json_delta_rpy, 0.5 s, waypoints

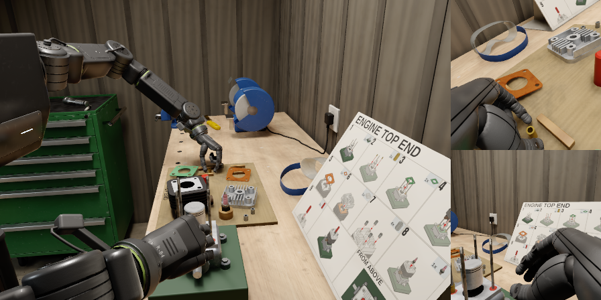R 481 -97 175, -18 76 -63, 79 49 36, 11, tips 13 27 105, 18 51 105, 3 51 105, -10 52 102, -23 53 92. L 385 482 26, -3 -38 -93, -100 8 0, 12, tips 12 -22 105, 13 -56 106, 5 -37 62, -8 -33 55, -18 -33 50. Base. Camera 625 -479 462, -18 92 -35, 98 18 -4

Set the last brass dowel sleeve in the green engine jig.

{"right": {"position": {"x": 0.0, "y": -0.1, "z": 0.0}, "index": {"index_x": 0.0, "index_y": 0.6, "index_z": 0.4}, "middle": {"middle_x": 0.0, "middle_y": 0.1, "middle_z": 0.1}, "ring": {"ring_x": 0.0, "ring_y": -0.1, "ring_z": 0.0}, "little": {"little_x": 0.1, "little_y": 0.5, "little_z": 0.0}}, "left": {"position": {"x": -0.5, "y": 1.8, "z": -0.6}, "thumb": {"thumb_x": 0.1, "thumb_y": 0.0, "thumb_z": 0.0}, "index": {"index_x": -0.1, "index_y": -0.3, "index_z": 0.0}, "middle": {"middle_x": -0.1, "middle_y": 0.0, "middle_z": -0.4}, "little": {"little_x": 0.2, "little_y": 0.0, "little_z": 0.1}}}
